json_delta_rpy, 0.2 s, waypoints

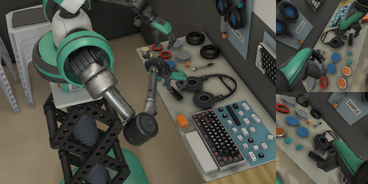R 391 -81 45, 0 1 -100, 97 24 0, 30, tips 15 24 124, 24 69 125, 6 69 125, -10 40 66, -21 39 60. L 415 122 132, 0 1 -100, -82 57 0, 26, tips 15 -26 125, 24 -68 125, 6 -67 125, -10 -40 66, -21 -40 59. Base. Camera -58 -1369 1249, 16 73 -66, 95 -29 -9

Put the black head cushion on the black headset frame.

{"right": {"position": {"x": -0.5, "y": -1.3, "z": -10.3}, "rotation": {"roll": 0.0, "pitch": 0.0, "yaw": 0.5}, "grip": 0.31, "thumb": {"thumb_x": -0.3, "thumb_y": 0.3, "thumb_z": -0.6}, "index": {"index_x": -0.6, "index_y": 0.3, "index_z": 0.0}, "middle": {"middle_x": 0.0, "middle_y": 0.5, "middle_z": 0.0}, "little": {"little_x": 0.3, "little_y": 0.1, "little_z": 0.1}}, "left": {"position": {"x": 0.0, "y": -0.1, "z": 0.0}, "thumb": {"thumb_x": 0.2, "thumb_y": 0.0, "thumb_z": 0.0}, "index": {"index_x": 0.1, "index_y": 0.1, "index_z": -0.4}, "middle": {"middle_x": 0.0, "middle_y": -0.2, "middle_z": 0.1}, "ring": {"ring_x": -0.1, "ring_y": -0.7, "ring_z": -0.4}, "little": {"little_x": 0.2, "little_y": -0.1, "little_z": -0.1}}}
